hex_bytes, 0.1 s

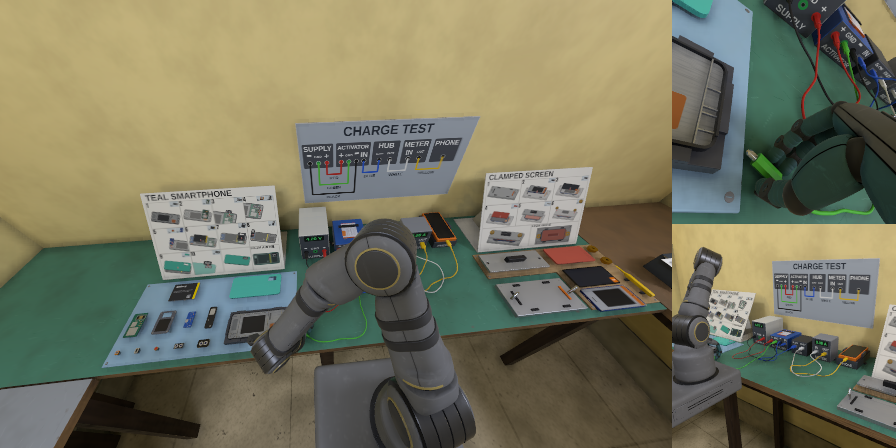R -92 678 246, 0 100 0, 44 0 90, 15, tips 15 25 104, 20 53 105, 4 52 105. Base. Head -6 44. Camera 690, 0 70 72, 100 0 0

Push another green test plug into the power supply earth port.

7FB7FC7F4800800800CBB800800800800800800800800800800800800800800
